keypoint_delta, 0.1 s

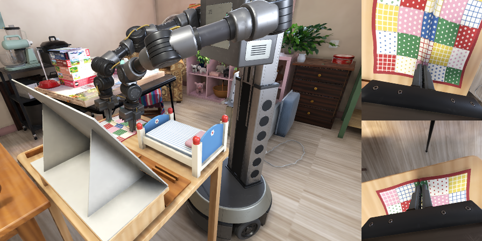R -405 476 979, -11 99 9, 63 0 77, 4. L -249 476 853, -13 98 11, 63 0 78, 2. Base. Camera 491, -1 46 89, 100 3 0

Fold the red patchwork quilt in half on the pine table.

R500475500503500504498500497 L498476501504500503498500496 B500500500
